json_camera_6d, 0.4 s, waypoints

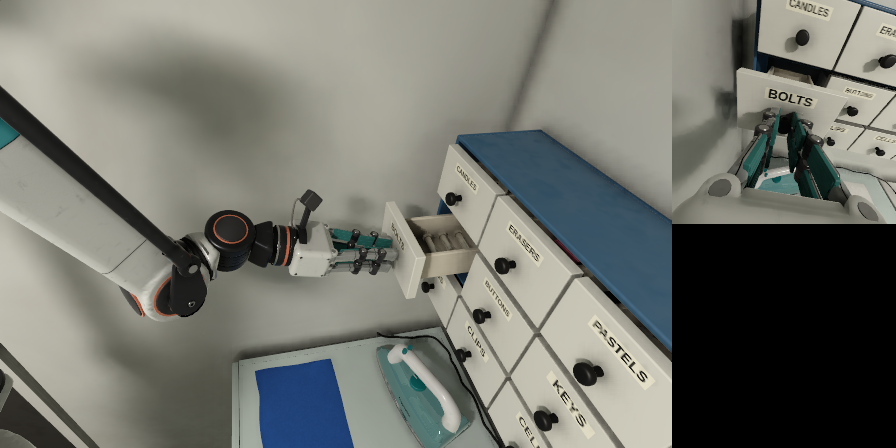R 75 51 636, 93 10 34, 21 63 -75, 19. Camera 1798, 4 -77 -63
{"arm": {"position": [0.075, 0.051, 0.636], "rotation": [0.289, -0.772, -0.566, 0.209, 0.628, -0.749], "gripper": 0.019}}

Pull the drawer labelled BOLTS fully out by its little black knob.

{"arm": {"position": [0.060, 0.052, 0.633], "rotation": [0.289, -0.772, -0.566, 0.209, 0.628, -0.750], "gripper": 0.000}}
